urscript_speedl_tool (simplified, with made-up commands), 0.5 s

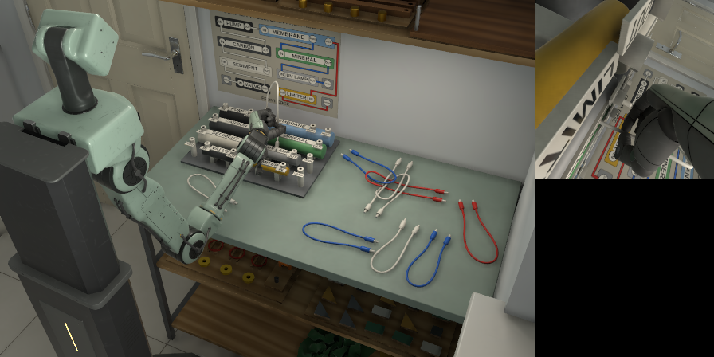R -6 1137 1616, 75 24 62, -64 1 77, 0, tips 23 46 129, 26 64 131, 8 52 88, -13 49 78. Base. Camera 1249, -3 65 76, 100 4 0

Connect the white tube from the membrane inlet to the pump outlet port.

speedl(in_tool([-0.002, 0.000, 0.000, 0.00, 0.00, 0.00]), a=5)
rq_move(254)
set_thumb([0.002, 0.013, -0.011])
set_index([0.003, -0.013, -0.011])
set_middle([0.000, 0.000, -0.011])
set_ring([0.000, 0.002, -0.009])
set_base([0.000, 0.000, 0.000])
